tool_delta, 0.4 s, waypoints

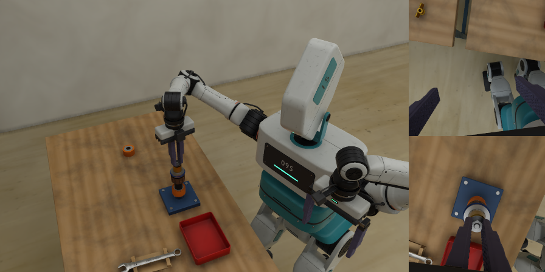R -100 922 1003, 0 100 0, 84 0 54, 16. L 327 829 611, 0 100 0, -65 0 76, 128. Base. Camera 1129, 0 63 78, 100 0 0

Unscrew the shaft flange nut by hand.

R500500500500500402493 L500500500 B500500500
